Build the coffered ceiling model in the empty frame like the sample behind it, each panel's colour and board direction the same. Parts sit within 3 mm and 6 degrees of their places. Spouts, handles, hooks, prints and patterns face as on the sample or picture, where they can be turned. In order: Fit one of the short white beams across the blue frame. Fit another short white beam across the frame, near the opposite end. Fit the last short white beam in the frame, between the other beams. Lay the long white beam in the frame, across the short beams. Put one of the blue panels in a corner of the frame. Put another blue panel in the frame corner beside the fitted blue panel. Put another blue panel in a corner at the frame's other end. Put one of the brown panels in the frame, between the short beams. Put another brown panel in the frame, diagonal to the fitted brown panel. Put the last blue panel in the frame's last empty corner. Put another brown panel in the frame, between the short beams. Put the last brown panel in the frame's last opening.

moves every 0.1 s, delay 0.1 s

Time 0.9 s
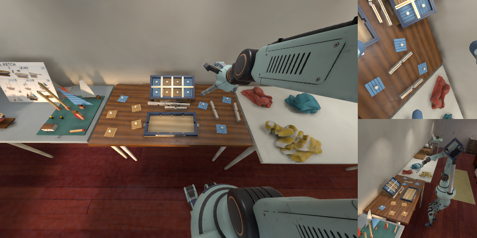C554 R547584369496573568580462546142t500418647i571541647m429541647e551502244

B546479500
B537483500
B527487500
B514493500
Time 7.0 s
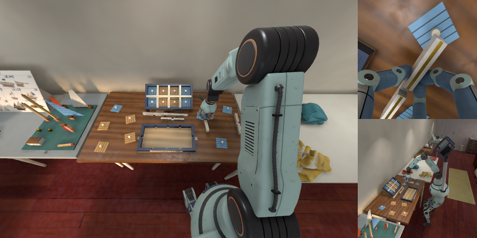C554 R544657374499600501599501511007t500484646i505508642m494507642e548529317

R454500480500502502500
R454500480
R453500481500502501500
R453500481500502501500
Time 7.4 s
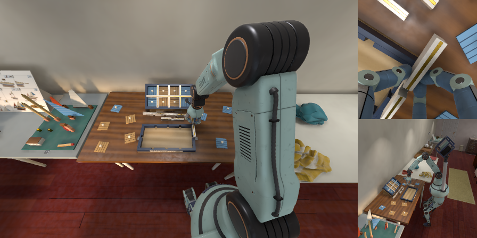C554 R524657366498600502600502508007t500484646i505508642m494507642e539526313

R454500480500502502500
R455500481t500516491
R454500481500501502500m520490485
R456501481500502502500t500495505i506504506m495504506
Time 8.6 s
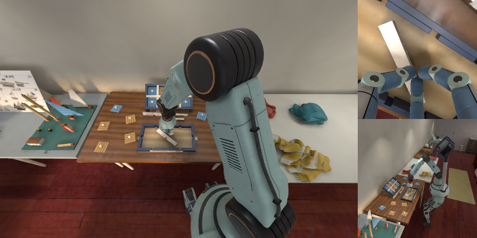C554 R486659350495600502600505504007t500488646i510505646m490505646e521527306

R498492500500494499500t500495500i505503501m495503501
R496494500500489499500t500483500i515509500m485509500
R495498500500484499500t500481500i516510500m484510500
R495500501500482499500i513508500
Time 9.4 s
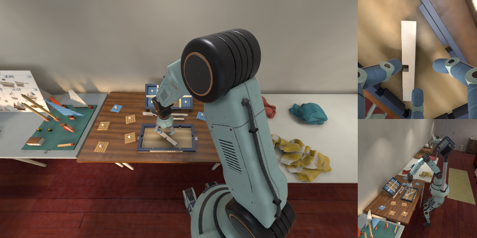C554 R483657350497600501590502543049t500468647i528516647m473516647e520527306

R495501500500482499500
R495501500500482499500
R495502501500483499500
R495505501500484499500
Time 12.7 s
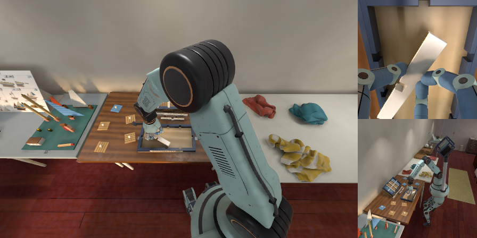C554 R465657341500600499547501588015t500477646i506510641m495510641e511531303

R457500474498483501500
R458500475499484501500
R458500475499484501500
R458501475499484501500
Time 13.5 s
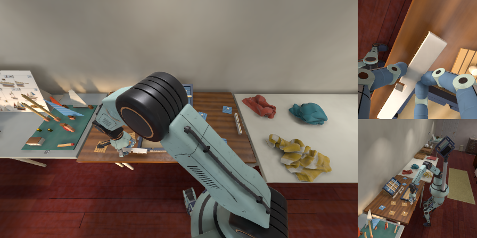C554 R430659320500600496502504600015t500477646i506510641m495510641e492540294

R495509497500498501500
hold
hold
hold
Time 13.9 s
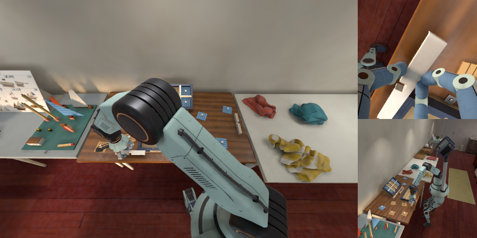C554 R428663318499600496499504600015t500477646i506510641m495510641e489544294

R501505501501500500500
R501511502501499499500
R501514501501499499500
R500514501
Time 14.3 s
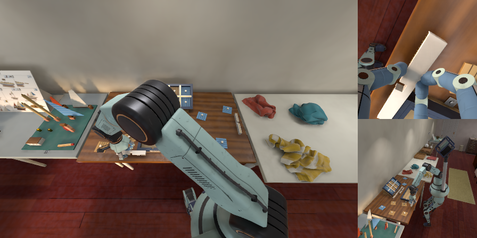C554 R428666319500600497498503600015t500477646i506510641m495510641e488545294

R500514500
R500513500
R501508500
hold
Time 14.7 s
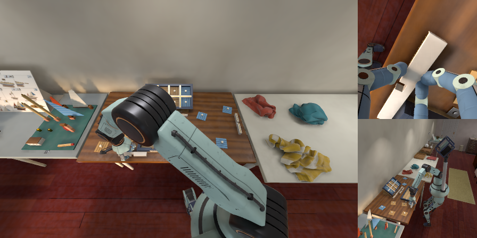C554 R428672319500600497498503600015t500477646i506510641m495510641e486549295

hold
hold
Rt500514494i492492494m508492494
R500499500t500501500i499500500m501500500
Rt500498500i502501500m498501500
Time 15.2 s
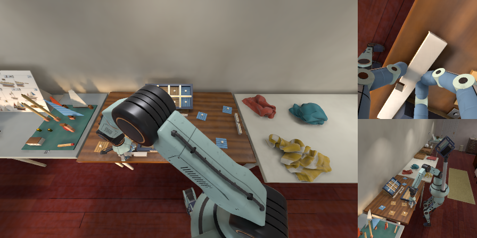C554 R428672319500600497498503600016t500477646i506511641m494511641e486549295

R500499500t500496499i503502500m497502500
Rt500490499i512505502m487505502
Rt500489500i517505504m484506504
Rt500495500i516504504m483504504
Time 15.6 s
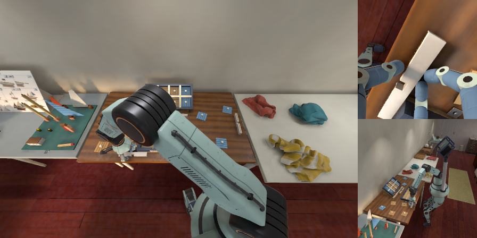C554 R428671319500600497498503600031t500469646i513514643m487514643e486549295

R500499500i511502503m488502503
R500492500t500501500i507501501
R501483499i504500501m495500501
R507473497
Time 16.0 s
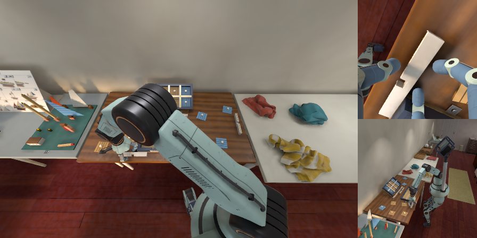C554 R428669319500600497498503600050t500466646i527517646m473517646e486548295

R514467494
R527475488501501500500i501500500
R537488483t500505500i495497500m505497500
R537504483501500499500t500511500i490494500m510494500
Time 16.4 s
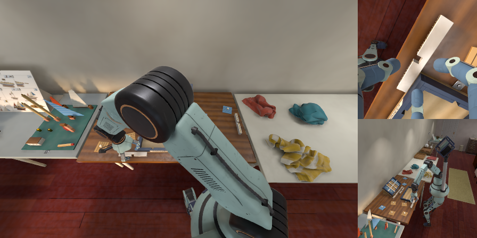C554 R437658315500600499499501600051t500466646i529517647m471517647e494536291

R530517486501500499500t500511500i490494500m511494500
R518522491t500511500i489494500m511494500
R508519496500500500500t500511500i489494500m511494500
R503511499t500511500i493496500m505497500
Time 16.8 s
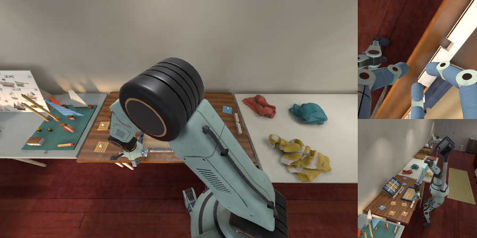C554 R448664310500600500499500600024t500480646i517510647m483510647e497532290

Rt500505500i495497499m505497499
Rt500502500i498499499m502499499
Rt500504498i492496496m508495496
Rt500502500i498499500m502499500
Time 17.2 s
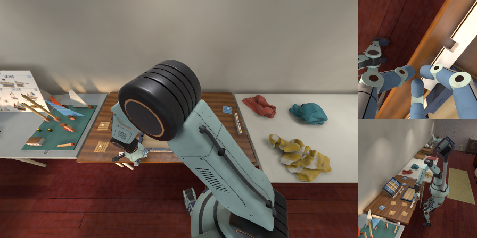C554 R449666310500600500499500600010t500487646i511506646m489507646e497533291

Rt500505498i494496497m506496497
R500501500t500509495i489493493m511493493
R500507500t500501500i499499500m501499500
R500513501t500497502i503502503m497502503
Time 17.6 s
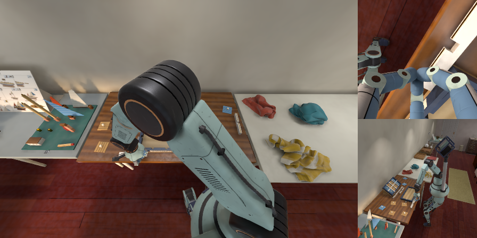C554 R448667310500600500499500600000t500492644i506503644m494503644e496533291

R500513503i503502502m497502502
R500509504
R500504505
R500500506
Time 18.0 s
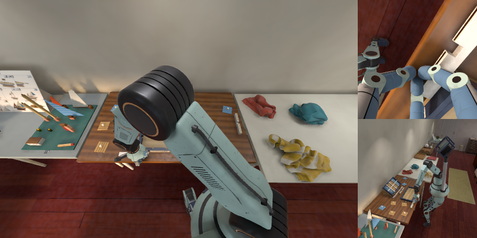C554 R449672311500600499499501600005t500489647i509505646m491505646e494537293

R500496505
R499494504i500502501m500502501
R499493504i501503501m500503501
R500493505
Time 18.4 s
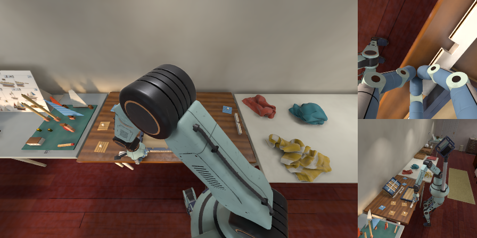C554 R448670313500600499499501600004t500489647i509503646m491503646e495536293

R500494506i501504501m500504501
R500495507i501506502m499506502
R500496509
R500497509i501507502m499507502
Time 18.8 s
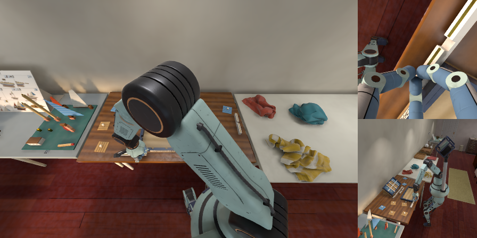C554 R448667315500600499499501600004t500489647i509502646m491502646e496535293

R500496506i501508502
R500495503m498506502
R500495501i500499500m499500500
Ri500497499m500497499
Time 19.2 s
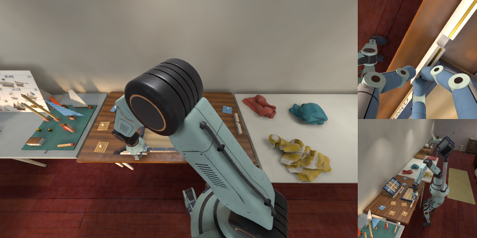C554 R448665317500600500499500600009t500489647i510509647m490509648e498534294

hold
hold
R499492500i500499500
R497483500
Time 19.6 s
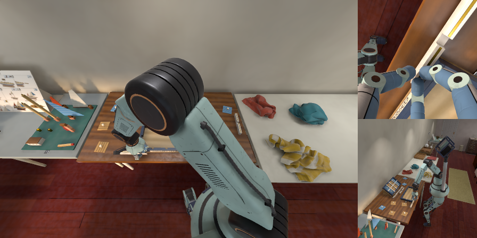C554 R449664317500600500499500600007t500489647i510506646m490506647e498534294

R484481503
R470485505t500494500i505503500m495503500
R462495506t500485500i513508500m487507500
R461503507
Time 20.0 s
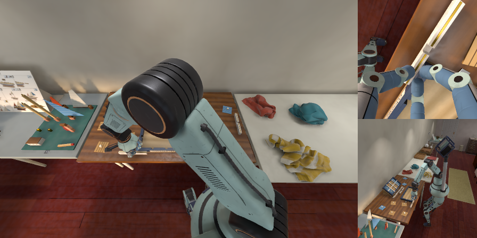C554 R439657318500600500499500600012t500485647i512507646m488507647e497533292

R470509505i509505500
R484511503
R493508501
hold
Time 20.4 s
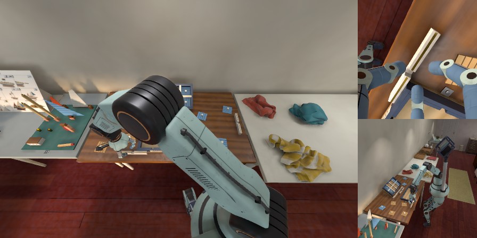C554 R429661320500600499499501600036t500474647i523513646m478513647e490542293

hold
hold
R501506501t500503499i497498499m503498499
R501513502500501500500t500508497i491494496m510494496
R501517502t500503499i497498499m504498499
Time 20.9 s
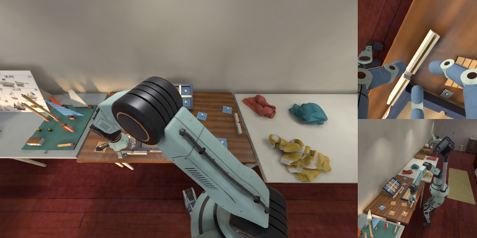C554 R428662320500600500499500600036t500474646i522513646m478513647e489543293

R500518501t500507498i491495497m509495496
R500516500t500506502i496498502m505497502
R500513500t500508502i494497502m505497502
R500507500t500504498i495497498m505496498
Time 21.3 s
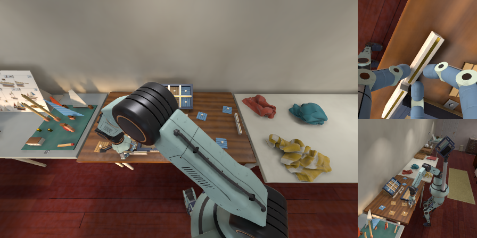C554 R429669321500600499500501600018t500482645i514509644m487508644e487547295

R500503500t500513491i484489488m516489487
Rt500519486i479485481m522485480
Rt500520487i484487486m517487485
Rt500523488i482486486m518486486
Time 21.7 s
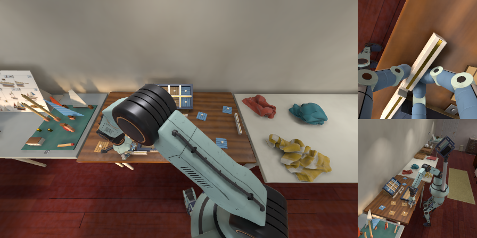C554 R429671321500600500500500600008t500482645i506507641m495507641e486548295

hold
hold
Ri482486485m518485485
Rt500523487
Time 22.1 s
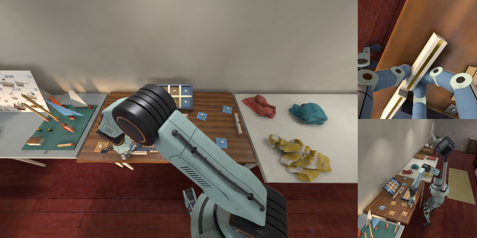C554 R429671321500600500500500600007t500483645i506507642m495507642e486548295

hold
R500498500
R500490500
R501481501500501500500
R503473503500504500500
R507469506500508500500
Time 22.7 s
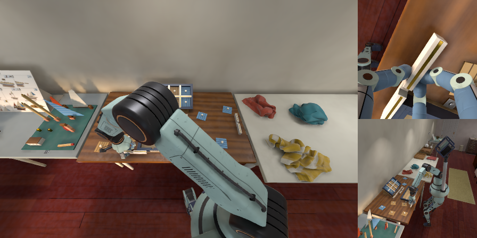C554 R429667321500600500500500600007t500483645i506507642m495507642e488546294

R511477509500513500500
R514488511500517500500
R515495512500518500500
R515497512500518500500
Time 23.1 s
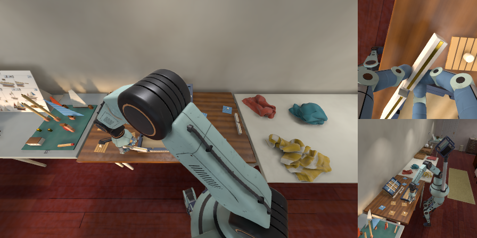C554 R433657324499600500519500598007t500483645i506507642m495507642e493539294

R515499512500518500500
R516500513501518500500
R515500513501518500500
R515500512500518501500
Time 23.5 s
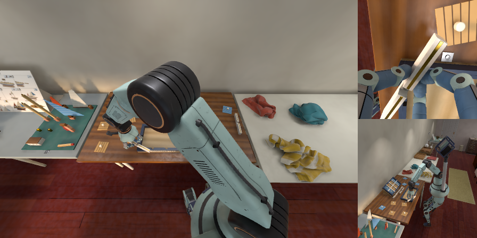C554 R440657330499600501545500589007t500483645i506507642m495507642e497537297

R515500512500518501500
R515499513500518500500
R516500512500518500500
R516500512500518501500
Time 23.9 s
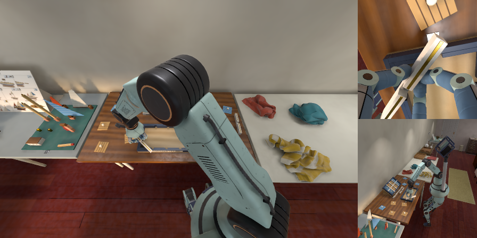C554 R447656336498600501568500573007t500483645i506507642m495507642e501535299

R515500512500518501500
R515500512500518500500
R515500512500518500500
R515500513500518501500
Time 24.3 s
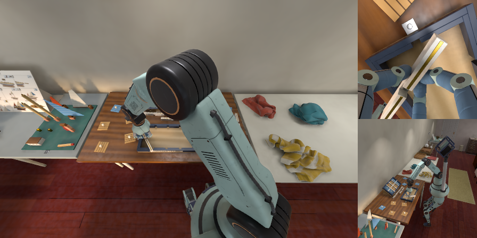C554 R453657341497600502586501552007t500483645i506507642m495507642e505534302

R515500513500518501500
R515500512500518500500
R515501512500517500500
R515502512500517501500
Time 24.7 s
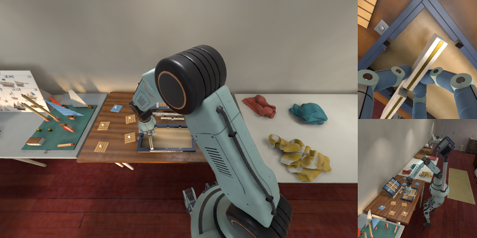C554 R460657346497600502597502526007t500483645i506507642m495507642e508533304

R512506510499515501500
R509509508499511500500
R505507504500506500500
hold
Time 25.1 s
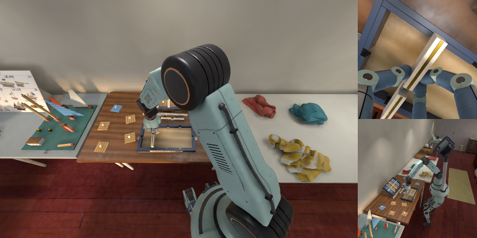C554 R465659351496600502600504504007t500483645i506507642m495507642e510534307

hold
hold
R499505499
R499510498
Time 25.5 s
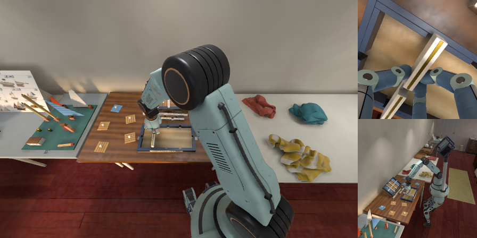C554 R466660351496600503600504502007t500483645i506507642m495507642e511534307

R498509498500501499500
R497505498500503500500
R498504497499501500500
R500504497498499500500
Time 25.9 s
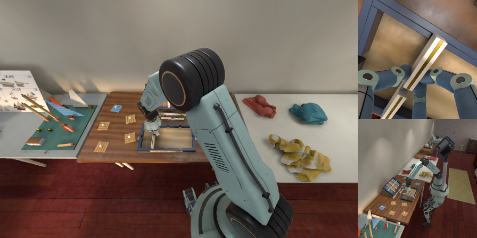C554 R465663351497600503600503500007t500483645i506507642m495507642e509536308

R502503499497499500500
R504502500
R501503500498500500500
R499504500499499500500
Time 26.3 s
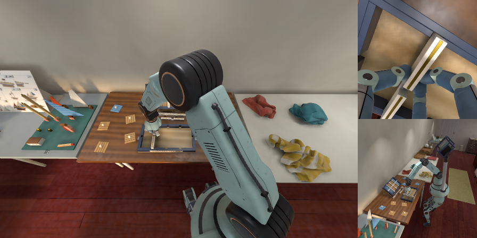C554 R466664350497600499600503501007t500483645i506507642m495507642e509537309

R499507500501499500500
R500508500502500500500
R501509500
R500509501499500500500
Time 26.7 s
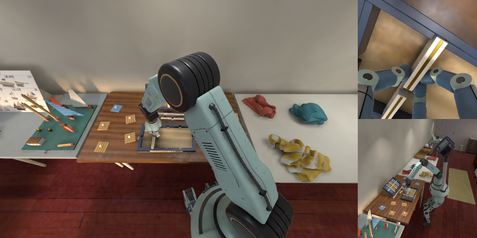C554 R465667350497600500600503502007t500483645i506507642m495507642e508539310

hold
R500502500
hold
hold
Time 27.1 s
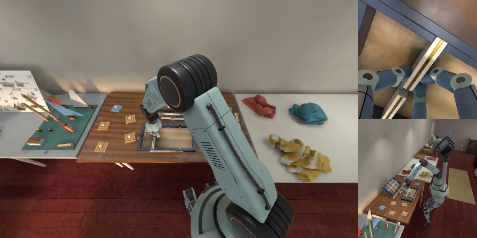C554 R465669350497600499600503502007t500483645i506507642m495507642e507540311

R500500500t500512494i490492493m510492493
Rt500501500i499500500m501500500
Rt500498500i502501500m498501500
R500500500t500496500i503502500m497502500
Rt500493500i508503501m491504501
Rt500492501i510503503m489504503
Rt500496500i510503503m489503503
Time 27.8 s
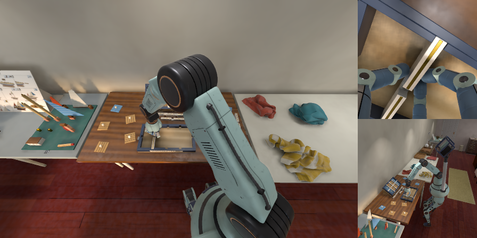C554 R465669350497600499600503502017t500478646i510510642m491510642e507540311

R500498500t500499501i508502503m492502503
R500492500m495501502
R502484500i503501501
R513475502
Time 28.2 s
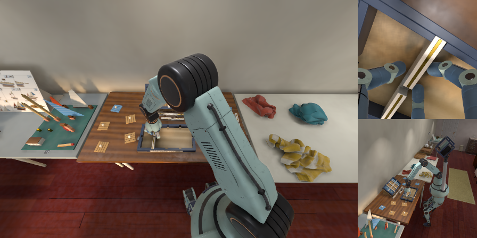C554 R465668350497600499600503502033t500474647i520512646m480513646e508539310

R525472505t500499500i502501500m498500500
R537480508500501500500
R546491510
R551497511500501499500
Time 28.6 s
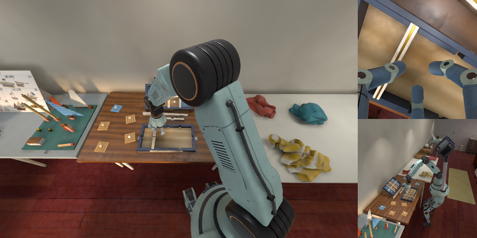C554 R475658352496600499600504501036t500473647i522513646m478513647e516531308

R551499510
R551500510500501499500
R551500511
R551500511500501499500
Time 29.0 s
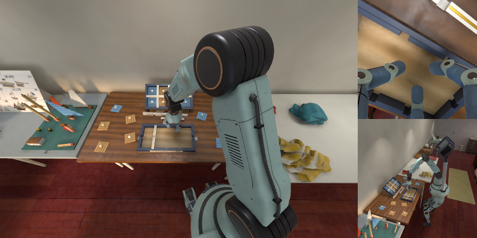C554 R498657357497600499600503500037t500473647i523514646m477513647e527527309

R551500511
R550500510500501499500
R551500510
R551500510501501499500
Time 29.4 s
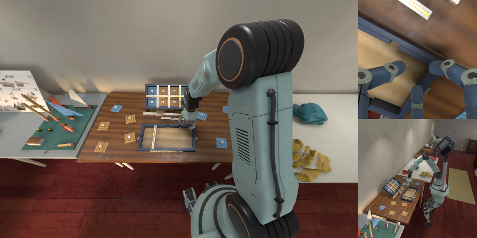C554 R520657362497600499600503499037t500473647i523514646m477513647e537525311

R551500511
R551500511500501498500
R551500511
R551501511500501499500
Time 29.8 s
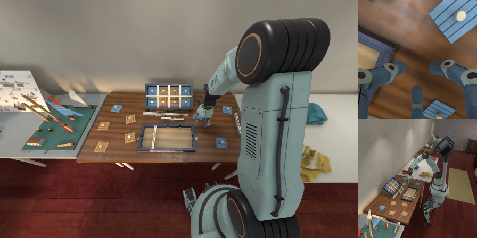C554 R543657367498600500600502497037t500473647i523514646m477513647e547525313

R550501510
R550500510500501499500
R550500511
R551500510500501499500
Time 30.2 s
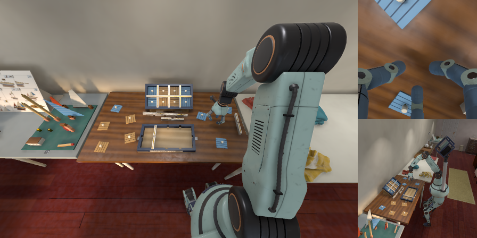C554 R566657371498600500600502496037t500473647i523514646m477513647e557528316

R550500511
R551500511500501499500
R550501511501501499500
R548503510501501499500
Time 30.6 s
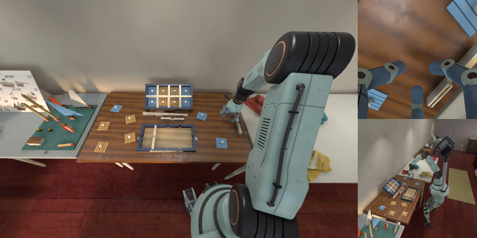C554 R588657376499600499600501495037t500473647i523514646m477513647e568532319

R543506508
R531510506
R519512504
R508508502
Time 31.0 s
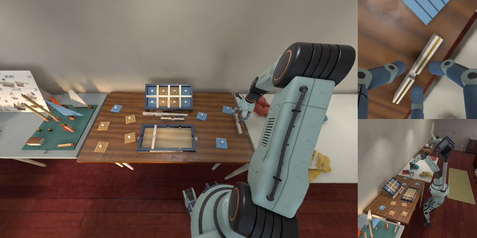C554 R606659380499600500600501494037t500473647i523514646m477513647e577538322

hold
hold
hold
R500506498
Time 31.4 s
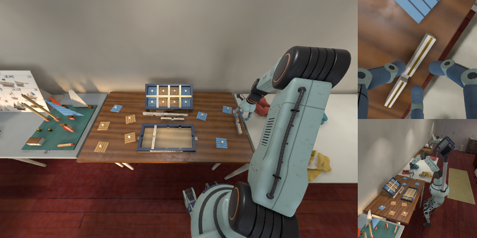C554 R609661380499600500600501494037t500473647i523514646m477513647e579540323

R499512496500501499500
R499515496
R499516497500500500500t500507500i496497500m505497500
R500516498t500513500i490494500m510494500
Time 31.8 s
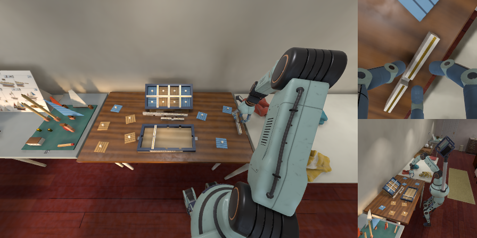C554 R608666379500600500600500493037t500473647i523514646m477513647e579542324

R500513499t500513500m510494500
R500507500t500506500m505497500
Rt500500499i496497500m499500500
Rt500508496i495495497m506495496
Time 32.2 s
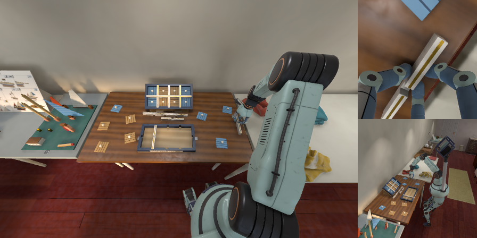C554 R608671379500600500600500493018t500483648i514510647m486509647e580545326

Rt500517492i486490491m517489490
Rt500524487i478485484m525484483
Rt500525486i479484483m522484483
Rt500524487i483486486m517485486
